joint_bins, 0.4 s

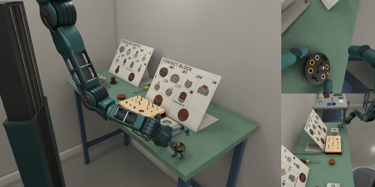R joints 39 19 67 44 -97 -8, 544 -153 39, 80 19 -57, 48 -78 41, 83, tips 0 -50 153, 42 25 152, -44 25 153. Torso joints 811. Base. Camera 288 -900 650, 10 90 -43, 99 -11 -1

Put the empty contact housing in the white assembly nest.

129 129 126 128 128 126 134 128 132 128 125 126 128 132 126 128 128 128 128 128
